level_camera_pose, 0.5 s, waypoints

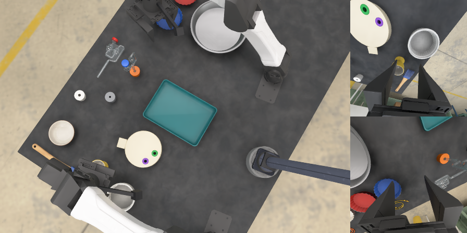R -44 904 417, -6 98 -18, -72 -17 -67, 75. L -191 892 -63, -5 100 5, -33 3 -94, 55. Camera 1001, 0 99 16, 100 0 0
R489726354494598482428483433075 L452723234495600505467503406055

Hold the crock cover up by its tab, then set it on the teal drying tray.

R470729352481594471406474479075 L452723251493599511470508405051
